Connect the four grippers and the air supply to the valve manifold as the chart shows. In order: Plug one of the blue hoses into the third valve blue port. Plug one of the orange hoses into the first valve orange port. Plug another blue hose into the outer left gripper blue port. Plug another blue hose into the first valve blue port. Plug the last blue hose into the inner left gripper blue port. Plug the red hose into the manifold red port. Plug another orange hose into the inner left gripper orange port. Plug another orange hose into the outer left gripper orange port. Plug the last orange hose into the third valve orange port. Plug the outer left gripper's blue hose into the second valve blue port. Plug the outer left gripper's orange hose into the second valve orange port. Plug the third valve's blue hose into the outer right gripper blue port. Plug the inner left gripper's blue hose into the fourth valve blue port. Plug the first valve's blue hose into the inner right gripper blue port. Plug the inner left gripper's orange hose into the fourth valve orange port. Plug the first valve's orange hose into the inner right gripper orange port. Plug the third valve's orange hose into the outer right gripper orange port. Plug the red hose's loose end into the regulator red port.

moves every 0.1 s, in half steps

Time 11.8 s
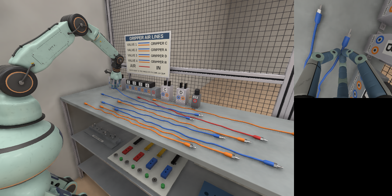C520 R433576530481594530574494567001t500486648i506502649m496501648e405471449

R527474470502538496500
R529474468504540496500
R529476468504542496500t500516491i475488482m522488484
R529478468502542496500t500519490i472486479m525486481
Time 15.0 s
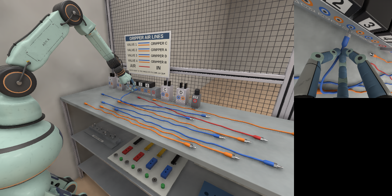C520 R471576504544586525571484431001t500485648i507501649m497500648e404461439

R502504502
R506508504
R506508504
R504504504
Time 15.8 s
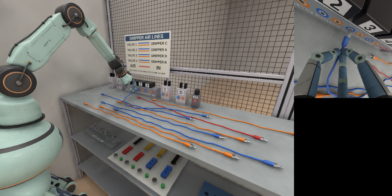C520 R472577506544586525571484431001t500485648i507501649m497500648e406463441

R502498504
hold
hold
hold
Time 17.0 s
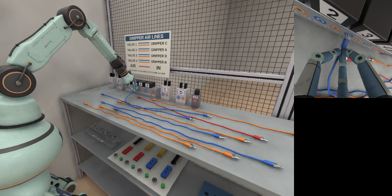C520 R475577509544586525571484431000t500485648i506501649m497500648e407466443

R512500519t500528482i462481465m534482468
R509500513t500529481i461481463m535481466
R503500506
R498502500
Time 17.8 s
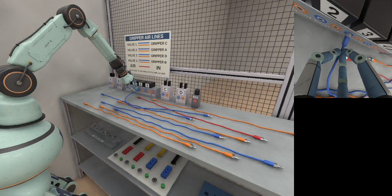C520 R474577508544586526571484431000t500485647i506500649m497500647e407464442

Rt500529481i461481463m535482466
hold
Rt500526484i464482467m532483470
Rt500492499i497501497m500502498
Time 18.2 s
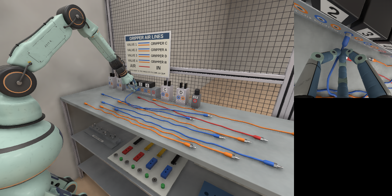C520 R474577508544586526571484431000t500485647i507500649m497500647e406465442

Rt500488499i505507500m493505500
Ri504506500
Ri500503498m496503500
Rm498501500
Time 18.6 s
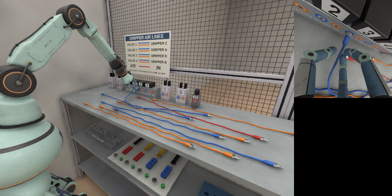C520 R474577508544586525571484431015t500474646i510505648m492505647e406464442

hold
hold
hold
hold
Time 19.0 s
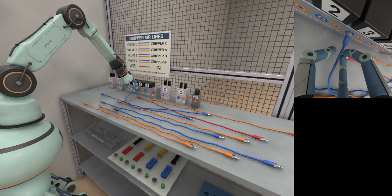C520 R474577508544586525571484431015t500473646i509505647m492505646e406464442

hold
hold
hold
hold
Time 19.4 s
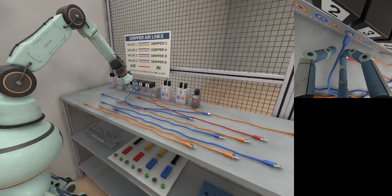C520 R474577508544586525571484431015t500473646i509505647m492505646e406464442

hold
hold
hold
hold
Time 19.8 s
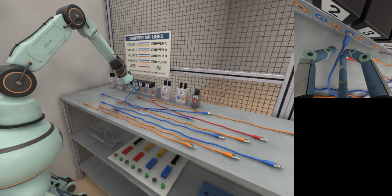C520 R474577508544586525571484431015t500473646i509505647m492505646e406464442

hold
hold
hold
R497476494
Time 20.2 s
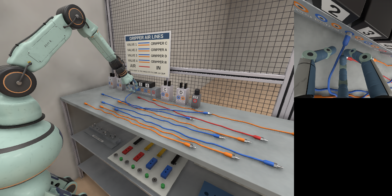C520 R473577508544586525571484431015t500473646i509505647m492505647e406464442

R491452485498498500500
R486446477492488499500
R484458471484478501500
R486478471478468502500
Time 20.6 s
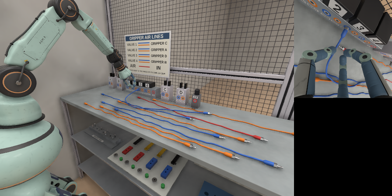C520 R471567503542587524576480439015t500473646i509505647m492505647e402457436

R490496473474462504500
R492506473474460504500
R492506475476460504500
R490506473479460506500
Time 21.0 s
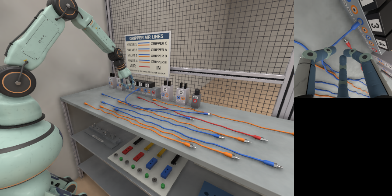C520 R468568496533593518592473472015t500473646i509505647m492505647e403456433

R490508473481458508500
R492508473483458513500
R492508473487458515500
R492508473493456515500
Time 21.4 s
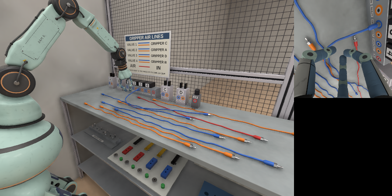C520 R466570490518597516598481506015t500473646i509505647m492505647e405456431

R492510473497454514500
R492510471501454514500
R492512471505456516500
R494512471509456517500
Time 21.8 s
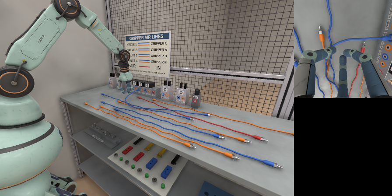C520 R463572484501598521592491538015t500473646i509505647m492505647e409457428

R494512471513456515500
R492512473513456515500
R492512473515458515500
R494512473515460515500
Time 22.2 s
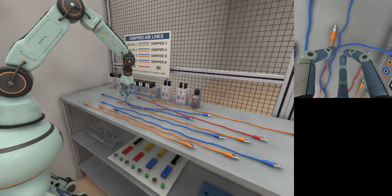C520 R461574478482594529576495564015t500473646i509505647m492505647e415459425

R494512475513462515500
R496510482511470513500
R497508488509480509500
R499504492506488504500
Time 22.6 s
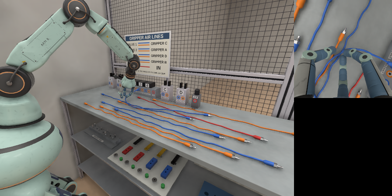C520 R460576475469590531562494578015t500473646i509505647m492505647e421463424

hold
hold
R492520505495500494500
R483538509491500489500
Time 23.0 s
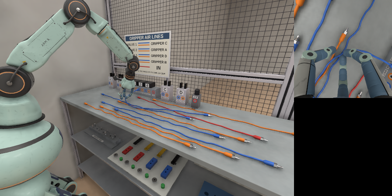C520 R459579475471591529561495579015t500473646i509505647m492505647e421463425

R481542508491500489500
R487540507493502491500
R494536503497502494500
R498528500
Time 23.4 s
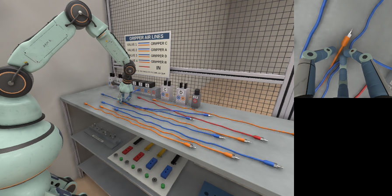C520 R457587476476594525561494579012t500473646i509505647m496503644e420465429

R498520500
hold
Rt500500501
hold
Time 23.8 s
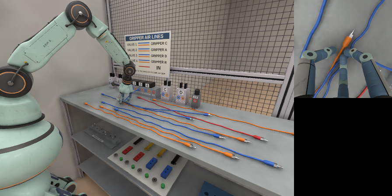C520 R457587476476594525562495579012t500474646i510505647m497503644e421466429

Ri498499500
R500510504t500504501i494497500m499499503
Ri494497499
Rt500505500i493497498
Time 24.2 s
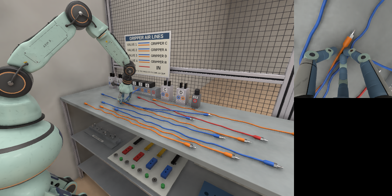C520 R457587476476594525562495579008t500477647i509504649m497502645e421466429

Rt500506500i491496498m501499502
Rt500505500m502499502
R498510502t500505500m502499501
Rt500505500
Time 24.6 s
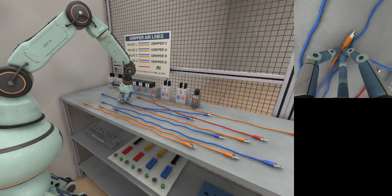C520 R457587476477594525562494579003t500483647i510503651m499501646e421465429

Rt500505500
Rt500506500
Rt500506499m501499500
Rt500505499
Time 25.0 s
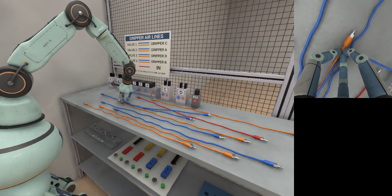C520 R457587476477594525561494579002t500485648i510504651m499502647e421465429

Rt500512494i477488486m513491491
R498508504t500522487i465482472m524484478
R498504504t500528481i458478461m531480468
R498496502
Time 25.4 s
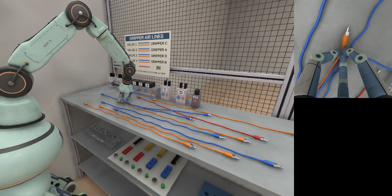C520 R456587476477594525562494579000t500487646i508501650m500501646e420465429

R498486502i459480462m531481469
R500474500t500524485i462482467m528483473
R500468500t500519490i468486476m522487482
R500464500t500513494i475489484m516490489
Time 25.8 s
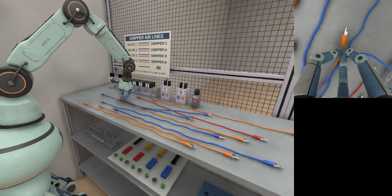C520 R456582476476594525561494579000t500487647i508501650m500501646e418463428

R500464500
R502474500m516490488
Rt500514493i474489483
hold
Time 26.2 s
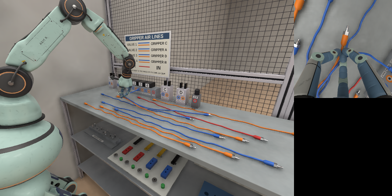C520 R456577476476594525562494579000t500486647i509501650m500501646e416460426

hold
R500500502
R495494508496510498500
R493486515495520494500
R490480523493528491500
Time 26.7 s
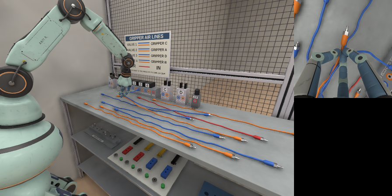C520 R456576478480595525567495574000t500486647i509501650m500501646e414459426

R490480525491534489500
R490478529491536489500
R487478531491538489500
R487480531491540489500
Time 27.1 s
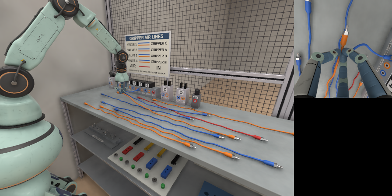C520 R454572483493597522582493557000t500486647i509501650m500501646e407455427

R487482531493540489500
R489484531497540488500
R489486531497540488500
R488490529501540490500
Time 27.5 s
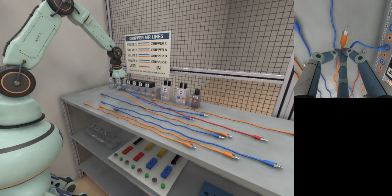C520 R452568491509598517595487527000t500487647i509501650m500501646e401453429

R489494531503542490500
R489498531507542491500
R487500531509540493500
R488502529511540493500t500515492i472488481m517489487
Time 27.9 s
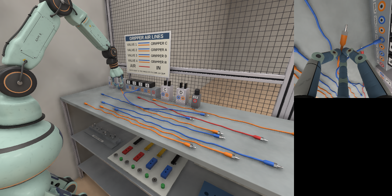C520 R450567498520597516598480496000t500486647i509501650m500501646e397453432

R489502531513540493500t500514493i474489483m515490489
R487504531514540495500t500515492i472488481m517490487
R487508533516538497500t500518490i469487478m520488484
R489510531518538498500t500517491i470488479m519489485
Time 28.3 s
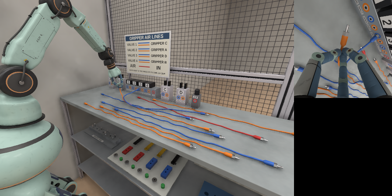C520 R447568505529594519591479465000t500487647i509501650m500500646e395454435

R491510531520538498500t500513493i474489483m516491488
R493514532522536500500i474490483
R497518534522536500500
R503522534520536502500
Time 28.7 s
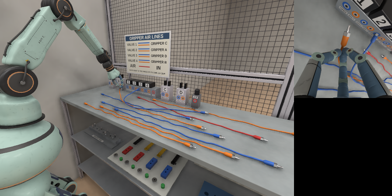C520 R446570511535591524579485441000t500487647i509501650m500500646e394456440

R509526533520532504500
R512526525516526503500m515491489
R513520517512520501500t500514492i472489481m517490487
R507510509t500513493i474489483m516491488
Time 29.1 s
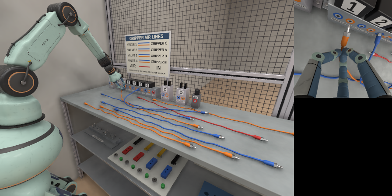C520 R449576518540588527563495423000t500487647i509501650m500500646e396461445

Rm515491489
R500498500502500500500i474490483
hold
R500500500
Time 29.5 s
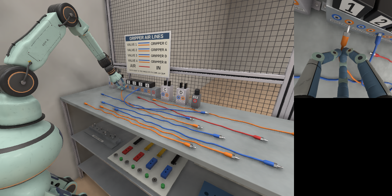C520 R449576518540587528562496422000t500487647i509501650m500500646e396461445

R502500500498502502500
R502500500493502507500
R504500502489502515500
R506500502486502523500
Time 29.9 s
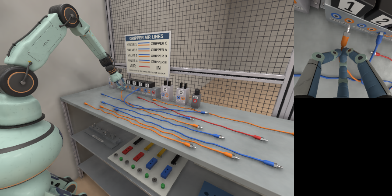C520 R450576518535591523561496421000t500487647i509501650m500500646e397463446

R506500504484502527500
R504502504486500523500
R502502504491500517500
R500500502495500510500
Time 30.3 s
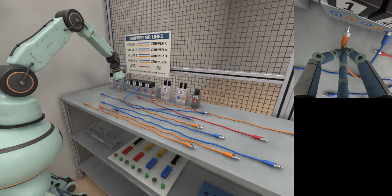C520 R450577519520597514561498421000t500488647i509501650m500500646e401467448

R498500500498500504500
R500500500
hold
hold
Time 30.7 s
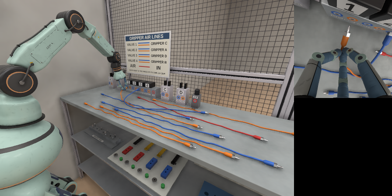C520 R450577519518598512561499421000t500488647i509501650m500500646e402468449

R504498502496500504500
R508494505494500505500
R507494507494500505500
R506496504494500505500
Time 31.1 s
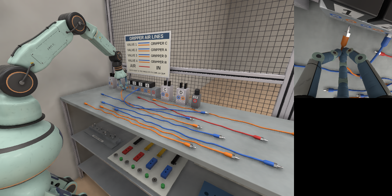C520 R451576520515598509562498421000t500488647i509501650m500500646e403470450

hold
hold
hold
hold
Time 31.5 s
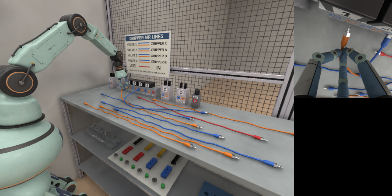C520 R451576520513599507562497421000t500488647i509501650m500500646e404472451

R504502504
R505506506
R503508506
R504506504
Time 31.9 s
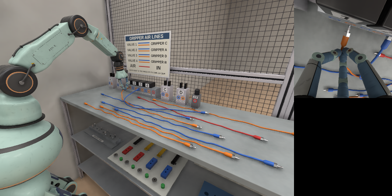C520 R452577521513599507562497421000t500488647i509501650m500500646e404473451

R504502504
R504502504
R504502504
R503500506
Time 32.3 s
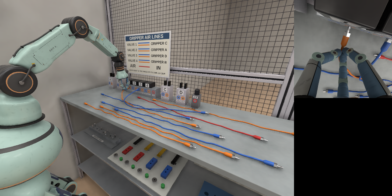C520 R453577522513599507562497421000t500488647i509501650m500500646e405474452

R504498504
hold
Rt500516492i471488480m518489486
Rt500518489i467486476m521487482
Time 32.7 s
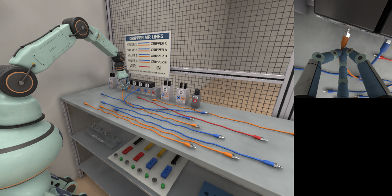C520 R453577522513599507562497421000t500488647i509500650m500500646e405475452

Rt500521488i465484472m524486479
Rt500522486i463483469m526485476
R503500506t500525483i460481464m529483471
R507500511t500526482i459481462m530482469
R511500515
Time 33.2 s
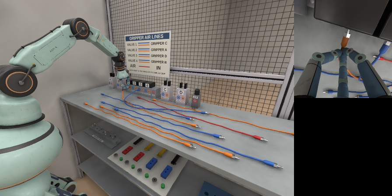C520 R454577523513599507562497421000t500488646i509500650m500500645e405476453

R513498517
R513498517
R514500519
R514500519
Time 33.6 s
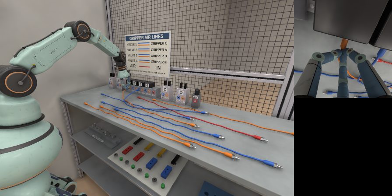C520 R455577525512599506562497421000t500489646i508501650m500500645e406479455

hold
R505500508t500525483
R500502500t500524484
R496502496
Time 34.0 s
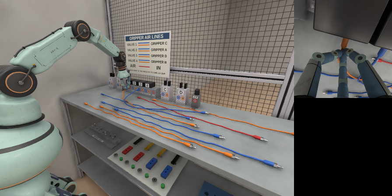C520 R455577525512599506562497421000t500490645i508501650m499500646e406478454

R493500491
R493500491
Rt500522486i462482467m528484473
R496502496t500523485i461481464m530483471
Rt500524484i459480462m531482469
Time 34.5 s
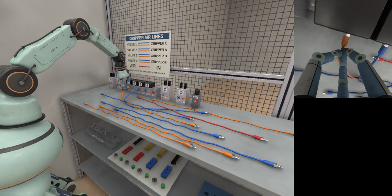C520 R454577524513599507562498421000t500490645i508501650m500500646e405476453

hold
Rt500501497i480493486m511494490
Rt500486501i505507500m493504501
Rt500485501
Rt500487502i501505499m492505502
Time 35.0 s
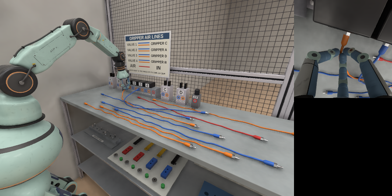C520 R454577523513599507561498421008t500479646i511505650m497502645e405476453

Ri497500497
hold
hold
hold
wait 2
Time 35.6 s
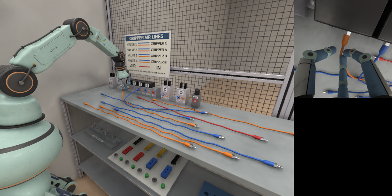C520 R454577523513599507562498421014t500474646i508505647m493505646e405476453

R497476494
R491454489500496500500
R479448484502486500500
R471456484504474498500
